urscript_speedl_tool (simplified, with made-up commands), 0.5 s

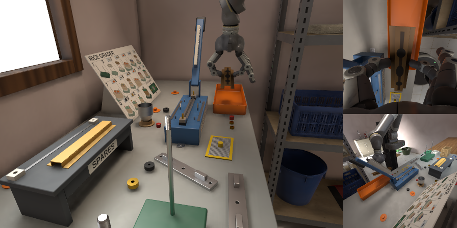R 231 210 892, 4 99 17, 97 0 -23, 43, tips 0 -33 158, 30 100 173, 0 33 160, -30 100 174. Base. Camera 356, -2 39 92, 100 4 0

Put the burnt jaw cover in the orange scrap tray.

speedl(in_tool([0.162, 0.036, 0.090, 0.00, 0.16, 0.00]), a=5)
rq_move(208)
set_thumb([0.000, 0.000, 0.000])
set_index([0.000, 0.000, 0.000])
set_middle([0.000, 0.000, 0.000])
set_ring([0.000, 0.000, 0.000])
set_base([0.000, 0.000, 0.000])
